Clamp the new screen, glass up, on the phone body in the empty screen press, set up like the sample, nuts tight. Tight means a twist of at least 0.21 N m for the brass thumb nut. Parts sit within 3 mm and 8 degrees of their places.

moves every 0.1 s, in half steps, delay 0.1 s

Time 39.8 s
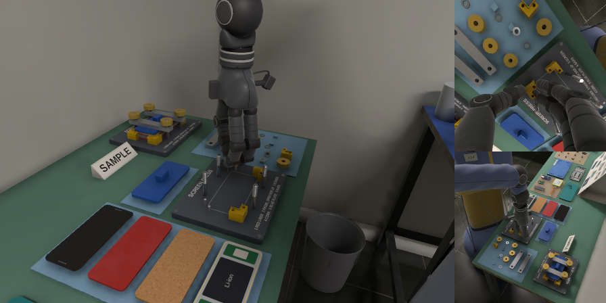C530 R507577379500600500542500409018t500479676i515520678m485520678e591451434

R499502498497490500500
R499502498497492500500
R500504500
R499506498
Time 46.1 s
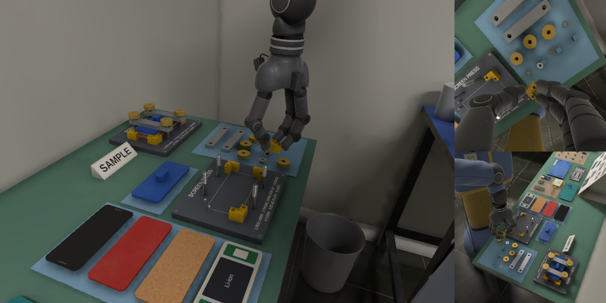C530 R525571382500600501589500546018t500480676i515519678m485521678e607437432

R416476403499504498500e388488464
R416476403500506500500e392488459
R417476404498506501500e399490454
R423486410498504501500
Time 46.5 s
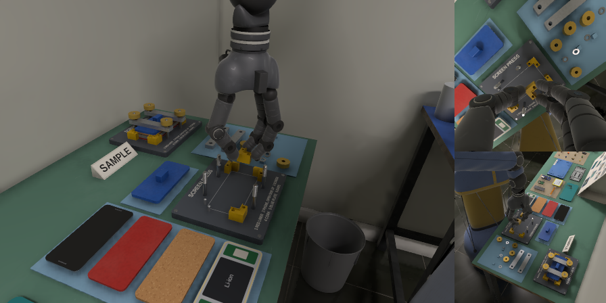C530 R507566362501600501590499543018t500480676i515519678m485521678e582433422

R430502419
R447526439498502501500
R468544462
R484548482
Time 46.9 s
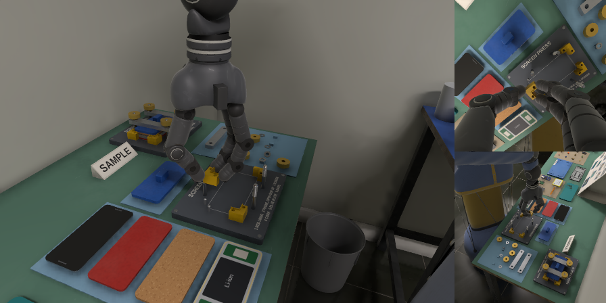C530 R496571349501600501591499541018t500480676i515519678m485521678e566438416

R496540491e480528502
R499526496
R500510497
hold
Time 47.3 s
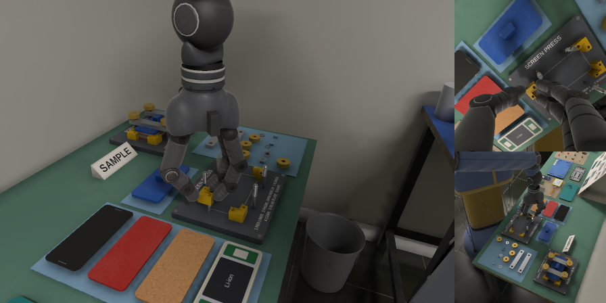C530 R495577348500600500591500541018t500480676i515519678m485521678e562442416

hold
R499500498502500499500
R497504500502496499500
R496506498
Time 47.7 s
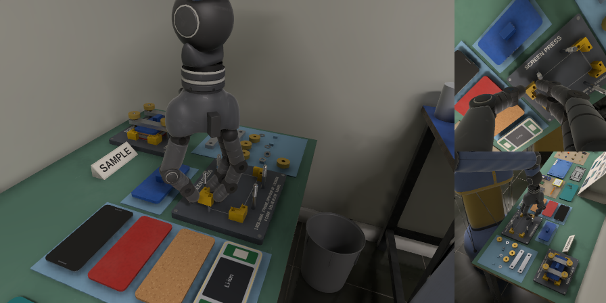C530 R495577348501600501591499542018t500480676i515519678m485521678e562442416

R498508497502498499500
R500508497
R500508497
R499508498
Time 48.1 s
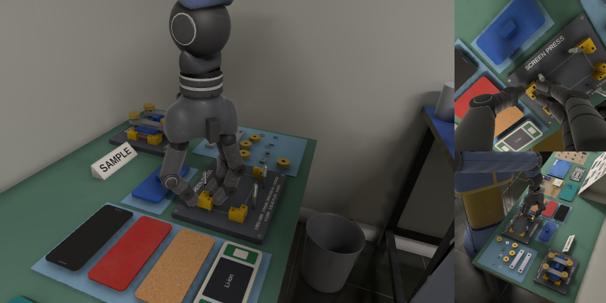C530 R495580348501600501590498543018t500480676i515519678m485521678e560443415

R499508498
R499508498
R499508498
R499506498
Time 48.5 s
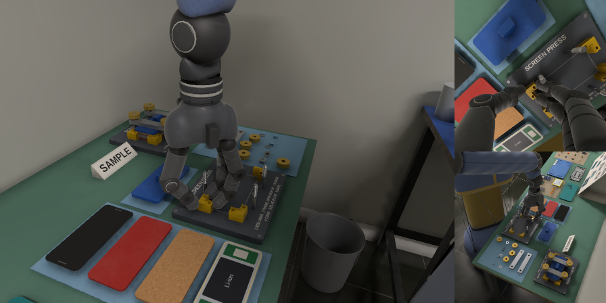C530 R494581348501600501590498543018t500480676i515519678m485521678e559444415

hold
R499498498
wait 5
R500500497t500507497i500495498m500494498
Rt500501500i500499500m500499500
Rt500499500i500501500m500502500
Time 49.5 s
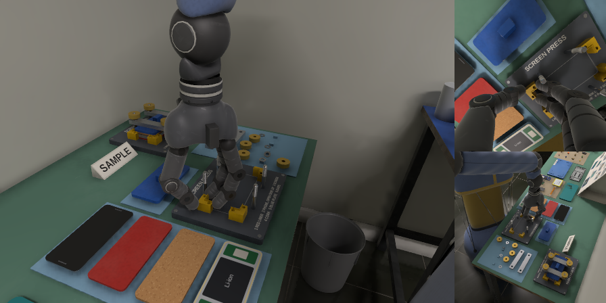C530 R494581348501600501590499543020t500479676i515520678m485522678e560444416

R500498497t500497500i500503500m500503500
R500488497t500496500i500504500m500504500
R498478497500502500500t500491500i500508500m500508500
R490464490500512500500t500490500i500509500m500508500
R482456478500526500500t500493500
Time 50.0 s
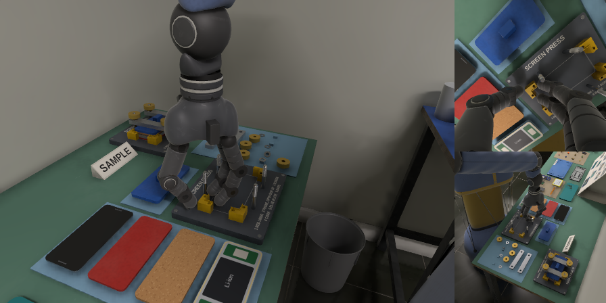C530 R494578348501600501591499542032t500472677i515526678m485528678e561442415

R464466459500542500500m500502500
R448488444500556500500
R437508432500566500500e430532464
R434520432501568502500e425540460
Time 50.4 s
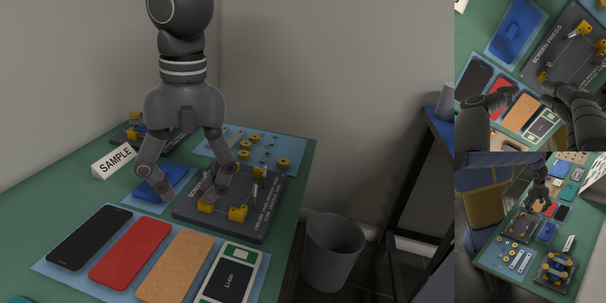C530 R486573339501600501600499508041t500468677i515531678m485531678e550444409

R442522439501560502500e434538463
R453520448500548503500
R464514459500530503500
R475508471501514502500
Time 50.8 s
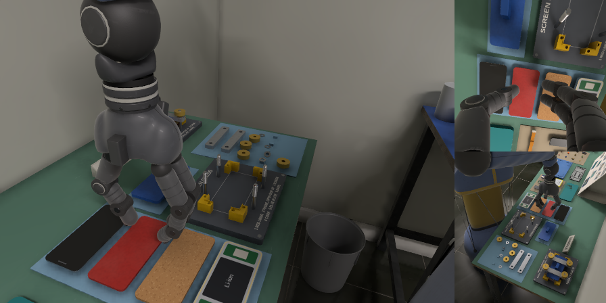C530 R474578327500600501595500468041t500467677i515531678m485531678e538451401

R486504483501506502500
hold
hold
hold
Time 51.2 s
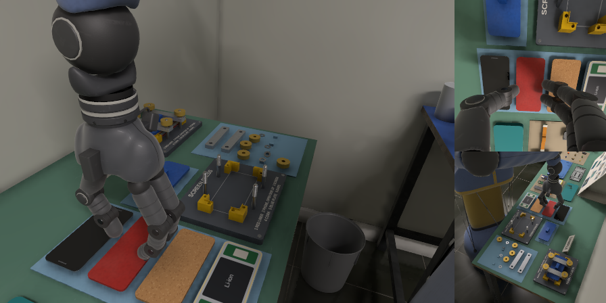C530 R471579324500600501593500464041t500467677i515531678m485531678e536452399

hold
hold
R502498499
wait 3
R502502499
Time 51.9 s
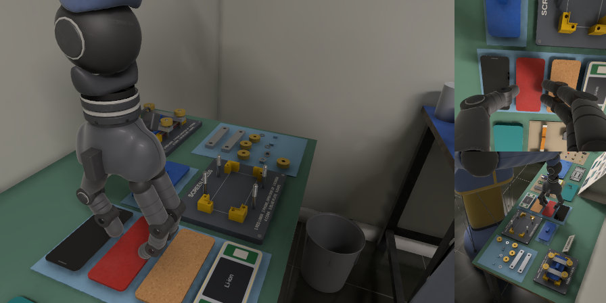C530 R471579324500600501593501464041t500467677i515531678m485531678e536452400

R502506496
R502508496
R500508497
R502508499
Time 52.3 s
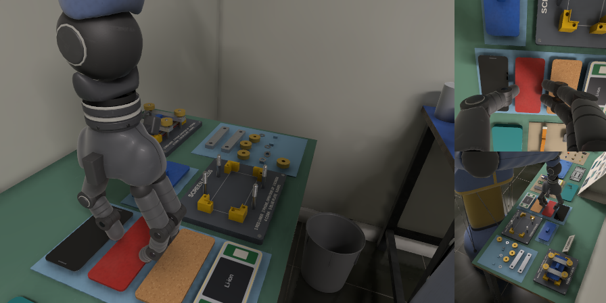C530 R471581324500600501593501464041t500467677i515531678m485531678e536454400

R502508499
R502506499
R500504497
R500498497
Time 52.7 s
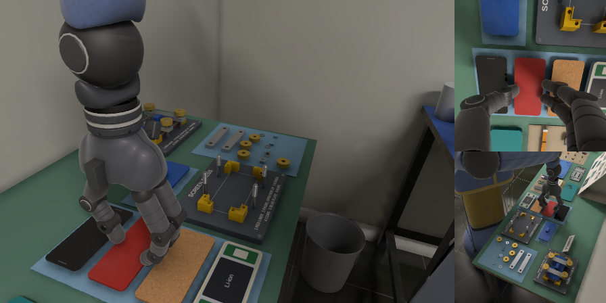C530 R472582324500600501593501464041t500468676i515531678m485531678e535454400

Rt500499500
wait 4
Rt500501500i500498500m500498500
Ri500499500m500499500
Rt500509497i500493498m500493498
Rt500519494i500486496m500486496
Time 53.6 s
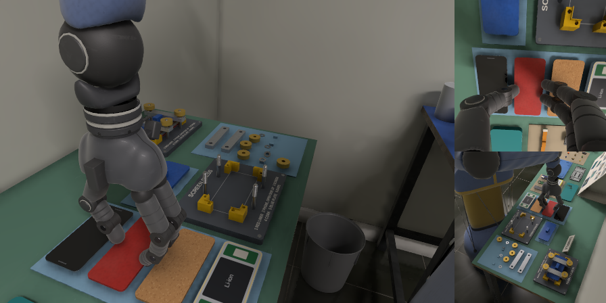C530 R472582324500600501593501464038t500469676i515529678m485530678e535454400

Rt500525491i500481494m500481494
Rt500522492i500482495m500482495
Rt500521493i500483495m500483495
R502490499t500520493i500484495m500484495
R502480499t500519494i500485496
R506462505m500485496
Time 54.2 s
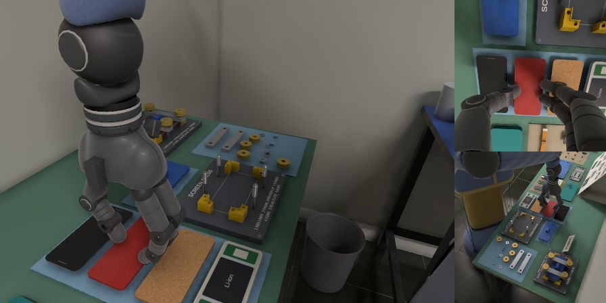C530 R472580324500600501593501464036t500470676i515529678m485529678e536453400

R514448512t500518494i500486496m500486496
R530444528t500517494i500487496
R549450544499500498500t500516495m500487496
R568458565t500515495i500488496m500488496
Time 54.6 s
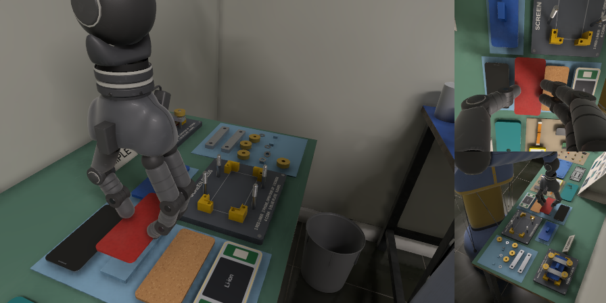C530 R478570330500600501593501464036t500470676i515529678m485529678e545447405

R581466580e600476569
R590474585i500489497m500489497e610478569
R593476586e617480564
R587486581e609490557
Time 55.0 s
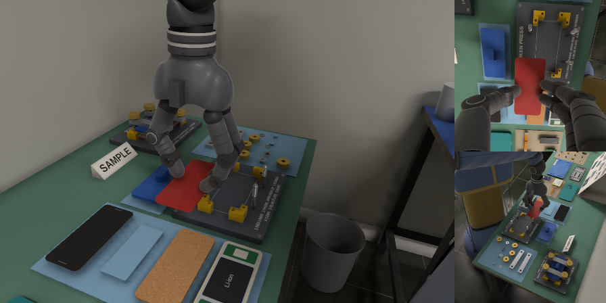C530 R496564348499600500593501464036t500470676i515529678m485529678e568441419

R575502571t500514496e595504550
R553528551e559522539
R533548528e525536529
R513548511e500536517
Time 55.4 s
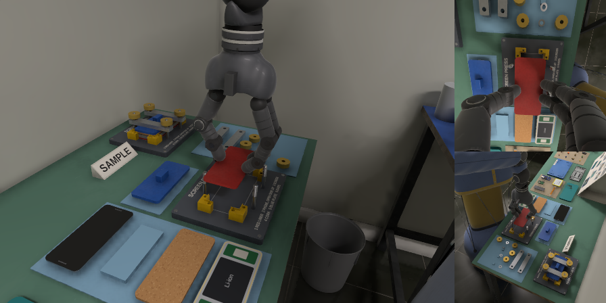C530 R509569360500600500593500464036t500470676i515529678m485529678e582445428

R504540502t500513496i500490497e494528512
R502522499
hold
R500500497
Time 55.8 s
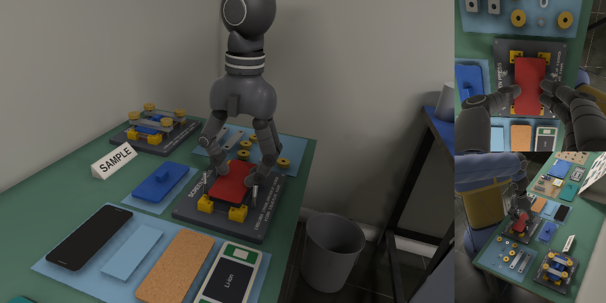C530 R510575361500600500593500464036t500470676i515528678m485529678e581449429

Rm500490497
hold
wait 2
R498496497
hold
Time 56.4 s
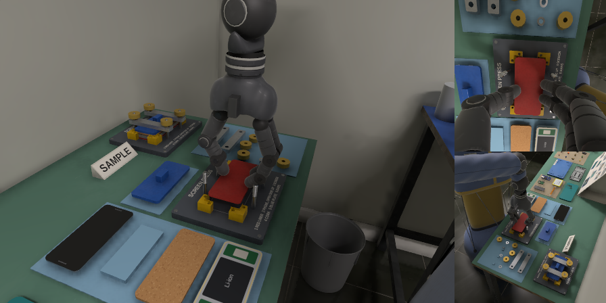C530 R510575361500600501593500464036t500470676i515529678m485529678e581449429

R498498497
hold
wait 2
R499502498
R499506498
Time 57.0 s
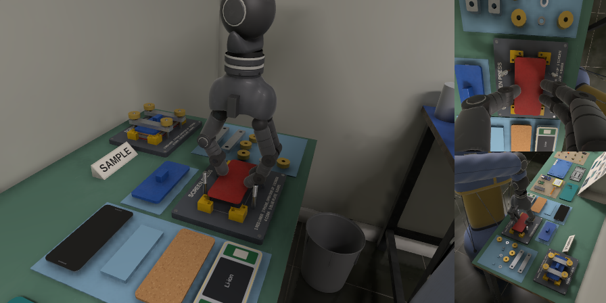C530 R509575360500600501593500464036t500470676i515529678m485529678e581449429

R499506498
R499506498
R500508497
R499508496
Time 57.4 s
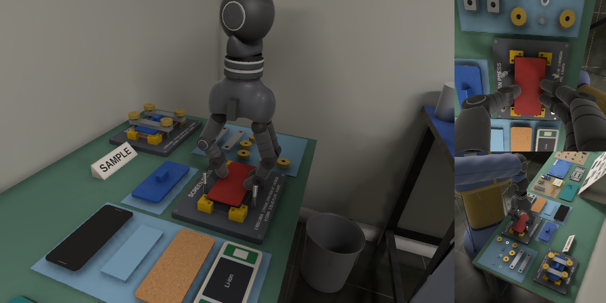C530 R509577361500600500593500464036t500470676i515529678m485529678e580450430

R498508497
R499508498
R499508498
R499508498
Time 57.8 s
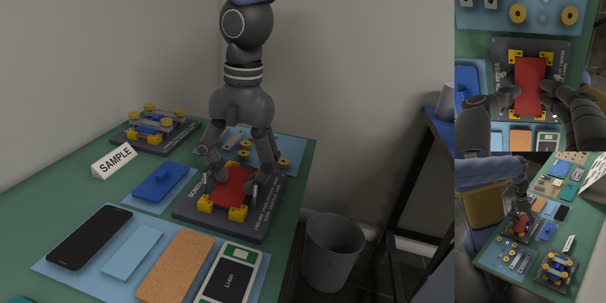C530 R509579361500600500593500464036t500470676i515529678m485529678e579452430

R500508497
R500508497
R500508497
R499506498
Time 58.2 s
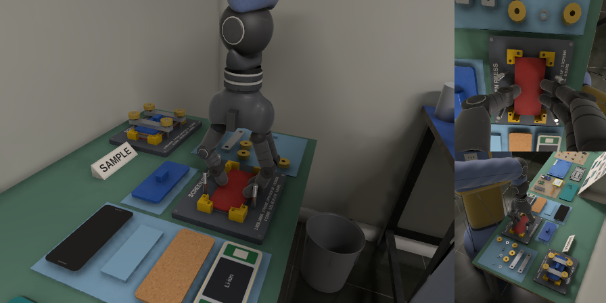C530 R509581361500600500593500464036t500470676i515529678m485529678e579454430

hold
R500498497
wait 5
R499500498t500512496i500491497
Rt500507498i500495498m500495498
Rt500499500i500501500m500501500
R498496497t500495500i500504500m500504500
R498488497t500495501i500505501m500505501
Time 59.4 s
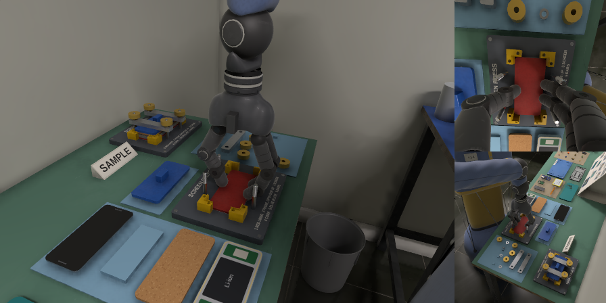C530 R509582361500600500593500464036t500470676i515529678m485529678e579454430

R499476498
R500460497i500502500m500502500
R501446494
R497432482
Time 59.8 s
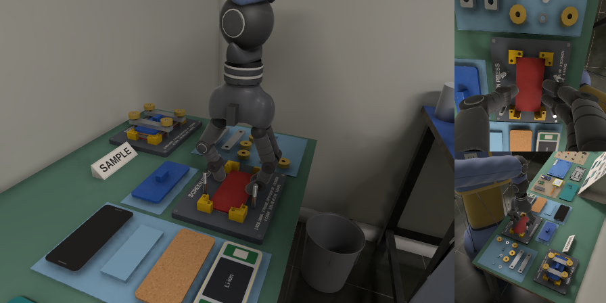C530 R509577361500600501593500464045t500465677i515533678m485533678e580451430

R496432463
R496460429e466468470
R496498397e428492461
R491524381e403510454
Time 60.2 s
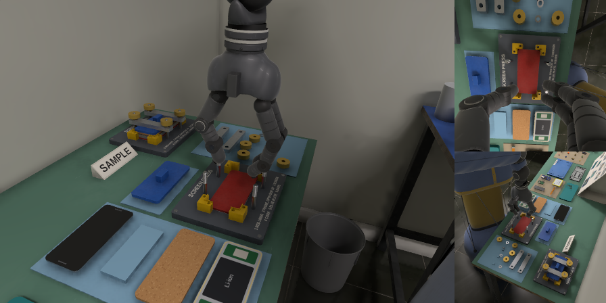C530 R509565353500600501593500464045t500465677i515533678m485533678e578442425

R492536378
R494538389
R497534399
R497526416
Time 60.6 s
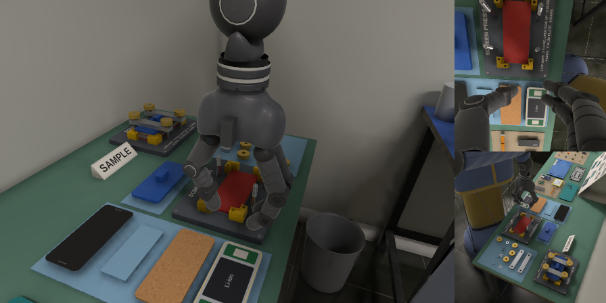C530 R507573326500600501593500464045t500465677i515533678m485533678e552447411

R496522429
R498516445
R498512460
R499506478
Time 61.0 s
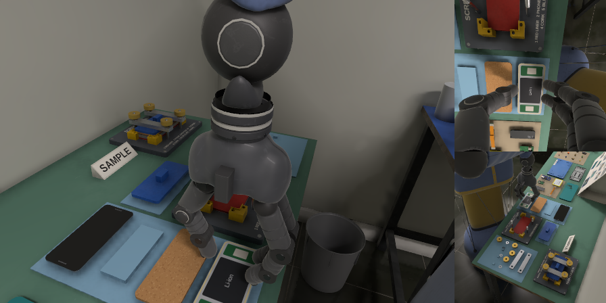C530 R506578312500600501593500464045t500465677i515533678m485533678e541451403

hold
hold
hold
hold
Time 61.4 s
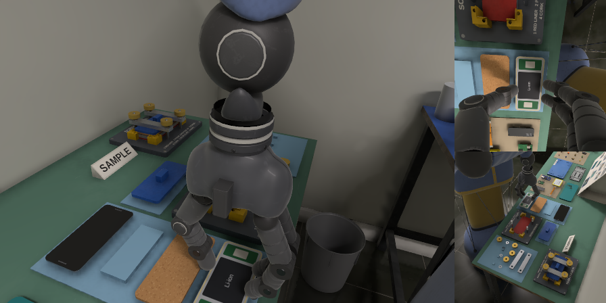C530 R506578311500600501593500464045t500465677i515533678m485533678e540451403

hold
R502500499t500502499i500499500m500499500
R502506499t500506498i500496499m500496499
R499508498t500502500i500499500m500499500
R499508498t500505499i500496499m500496499
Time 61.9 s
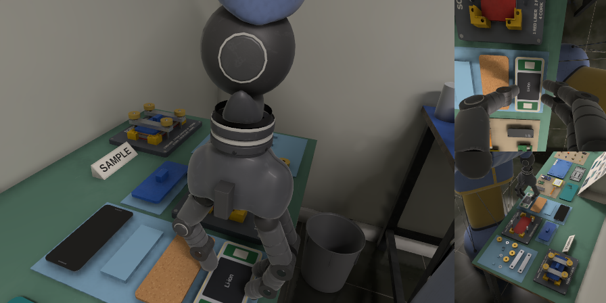C530 R507579311500600501593500464040t500469676i515531678m485531678e540452403

R499508498t500498501i500500501m500500501
R500508497
R500506497
R500506497i500501500
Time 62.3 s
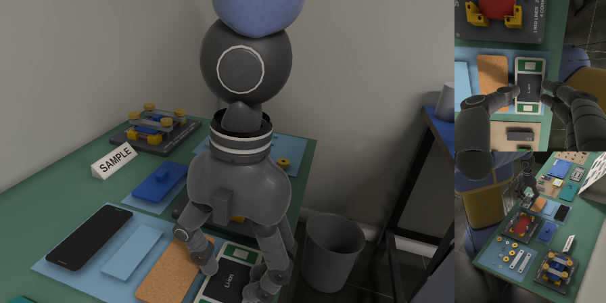C530 R506581311500600501593500464040t500468676i515531678m485531678e539453403

hold
R500498497
hold
hold
Rt500499500
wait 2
Rt500503501i500496500m500495500
Rt500503499i500497499m500496499
Rt500513496i500489497m500489497
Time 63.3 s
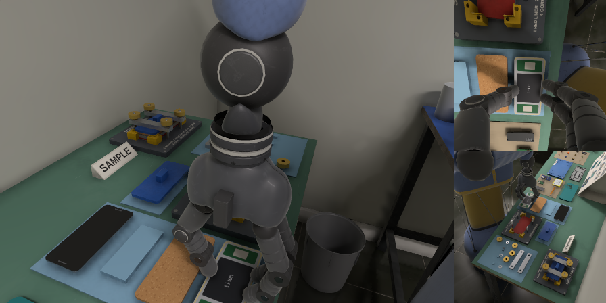C530 R506582311500600501593500464041t500468676i515531678m485531678e539454403

Rt500524491i500482494m500481494
Rt500525490i500481494m500480493
Rt500524492i500482495m500481494
Rt500523492i500483495m500482494
R500490500t500522492
R500478500t500521493i500484496m500483495
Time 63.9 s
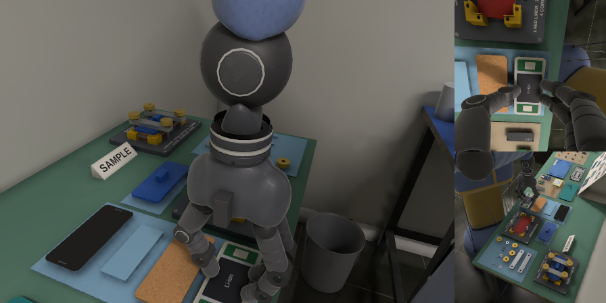C530 R506581311500600501593500464036t500470676i515528678m485528678e539454403

R501464504
R500454514t500520493i500485495m500484495
R502450530i500485495
R503452549t500518494i500486495m500485495
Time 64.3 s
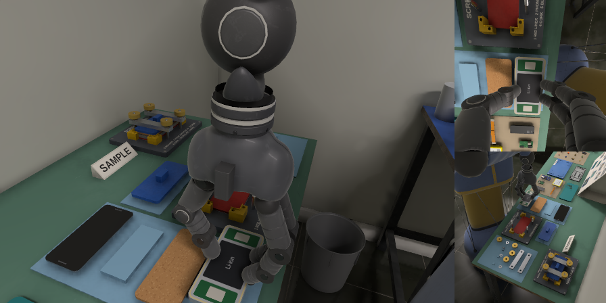C530 R506573313500600501593500464036t500470676i515528678m485528678e543449405

R505460573t500517495i500487496m500486496
R504468588
R505476597e591486555
R505478600t500516495i500488496m500487496e592488553
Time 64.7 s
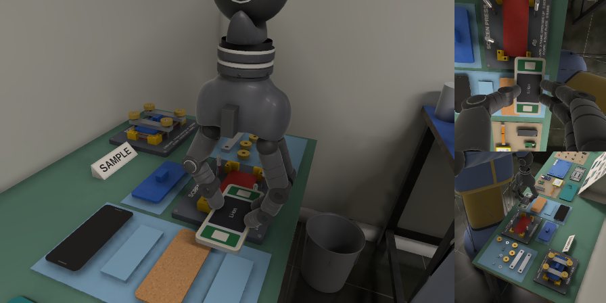C530 R508565332500600500593500464036t500470676i515528678m485528678e563443417

R505480600e589492549
R504484598t500515495i500489497m500488496e582496542
R504504585e564508535
R502522568t500514496e544522530
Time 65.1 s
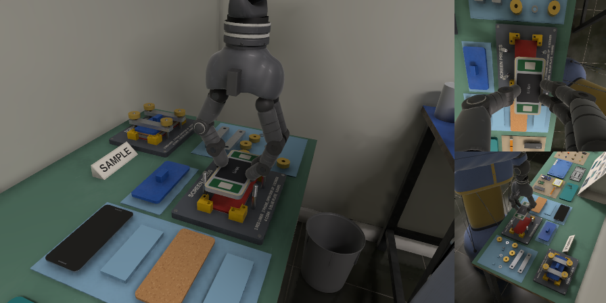C530 R509563353500600500593500464036t500470676i515528678m485528678e580443426

R500538544e522530524
R499544523e506532518
R500540507
R500530500
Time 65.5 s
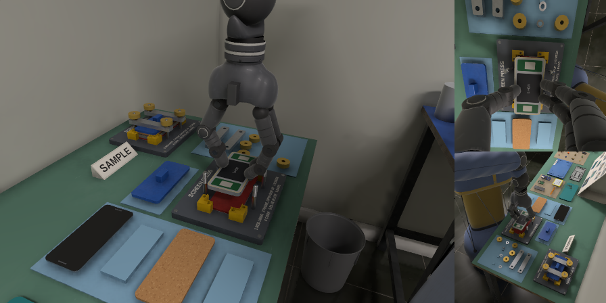C530 R509572360500600500593500464036t500470676i515528678m485528678e582449430

R500516497
R500502497501500502500
hold
hold
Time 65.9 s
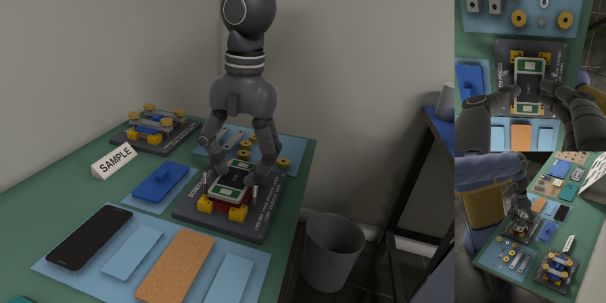C530 R509574360500600501593500464036t500470676i515528678m485528678e581451430

Ri500490497m500489497
R498502497
R499504496502498499500t500513496
R500506497
R500506497
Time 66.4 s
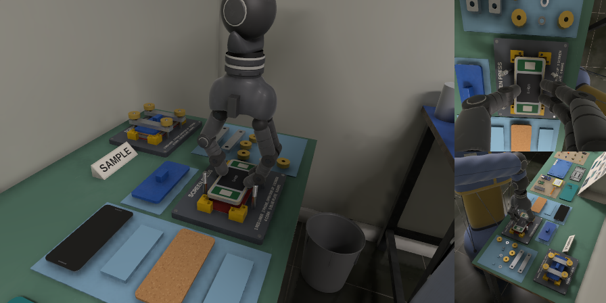C530 R509575360500600501594500465036t500470676i515528678m485528678e580451430

R500508497
R499508498
R499508498
R498508497
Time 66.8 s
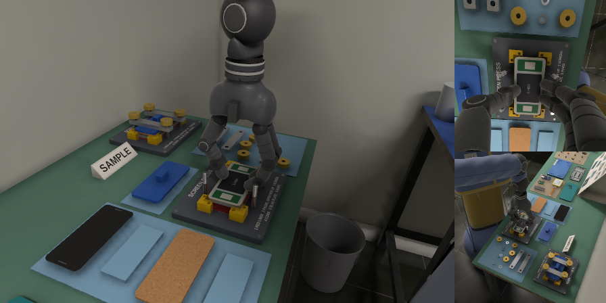C530 R509577360500600501594500465036t500470676i515528678m485528678e580452430

R499508496
R500508497
R500506497
R499504498
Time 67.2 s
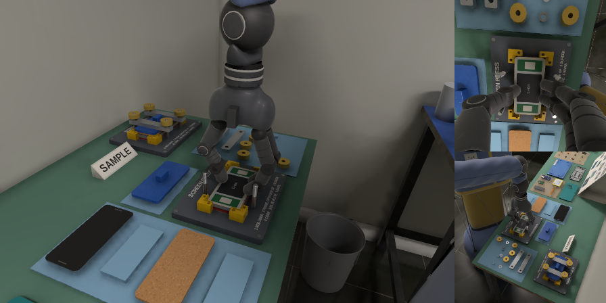C530 R509580360500600501594500465036t500470676i515528678m485528678e579454431

R499502498
R500498497
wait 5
R499500498i500491497m500490497
Rt500507497i500495498m500495498
Rt500500499i500501500m500501500
R499496498t500497500i500504500m500504500
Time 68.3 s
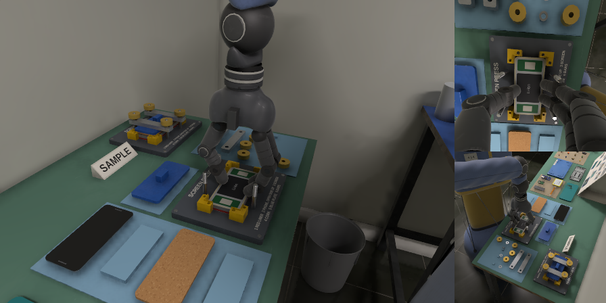C530 R509580360500600501594500465036t500470676i515528678m485528678e579455431

R499488498t500496500
R498476497t500496501m500504500
R497462495m500502500
R494448495t500500501
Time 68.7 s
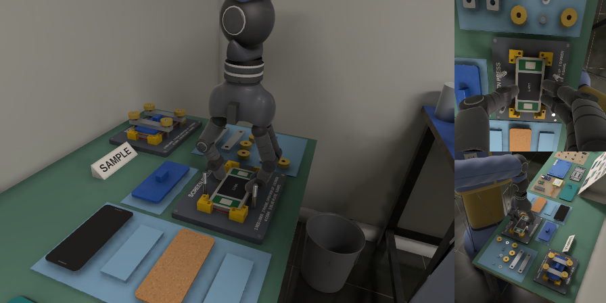C530 R509575360500600501594500465044t500466676i515532678m485532678e580452430

R482434488
R466434480t500501500e489432464
R437460464e453430445
R412492449e421470444
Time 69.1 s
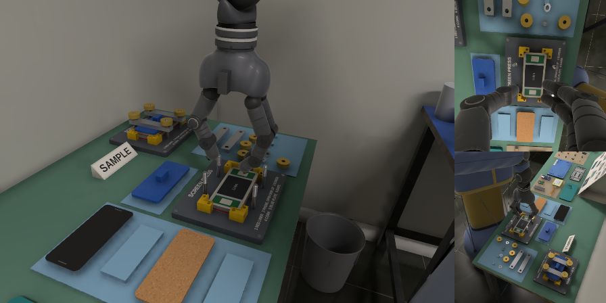C530 R504564358500600501594500465043t500467677i515532678m485532678e580443426

R398518443e401512450
R393532443e398532453
R395538442e400534449
R399538441500502503500e407538448
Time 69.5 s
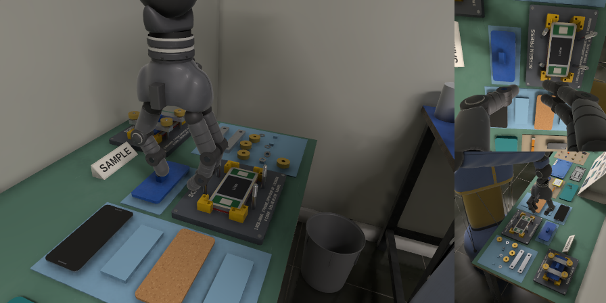C530 R482568346501600501594499465043t500467677i515532678m485532678e559441413

R405532445e417536449
R415530453500500503500e429534452
R429526459
R441520466e453544475
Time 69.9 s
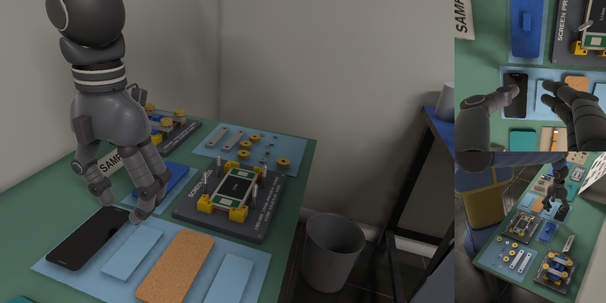C530 R461576334501600500594499465043t500467677i515532678m485532678e537449399

R455514475e467538484
R470510482e476526487
R486504490
R497500495
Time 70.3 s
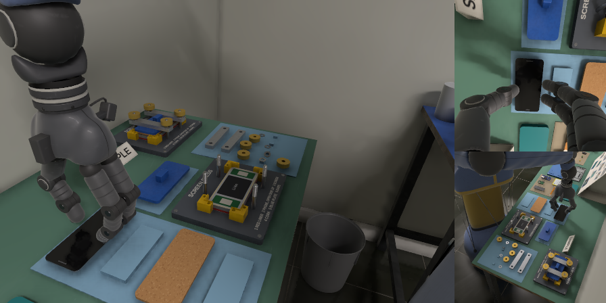C530 R454579331501600500594500465043t500467677i515532678m485532678e531455395

hold
hold
hold
hold
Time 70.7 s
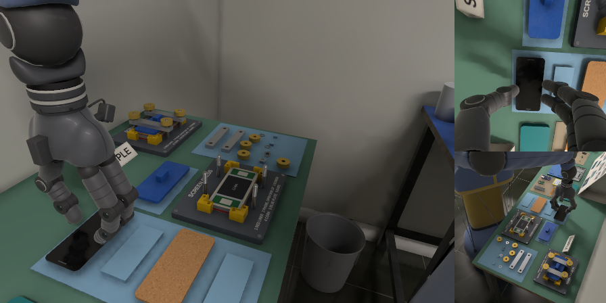C530 R454579331500600500594500465043t500467677i515532678m485532678e531455395

R503498500
hold
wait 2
R502500496m500499500
R502504496
